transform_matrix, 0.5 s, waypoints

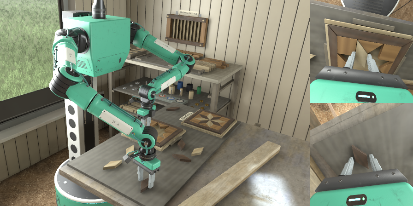R 667 -382 758, -1 0 -100, -98 19 1, 50. L 405 -14 771, -1 0 -100, 0 100 0, 37. Base. Camera 1193 -1166 1511, -50 78 -39, 83 56 5
right matrix: -0.188 -0.982 -0.005 0.667 -0.982 0.188 0.003 -0.382 -0.002 0.006 -1.000 0.758; gripper: 0.050
left matrix: -1.000 0.004 -0.005 0.405 0.004 1.000 0.002 -0.014 0.005 0.002 -1.000 0.771; gripper: 0.037
base: 0.000 0.000 0.000

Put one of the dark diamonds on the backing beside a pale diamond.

right matrix: -0.202 -0.979 -0.005 0.668 -0.979 0.202 0.004 -0.382 -0.003 0.006 -1.000 0.758; gripper: 0.031
left gripper: 0.052
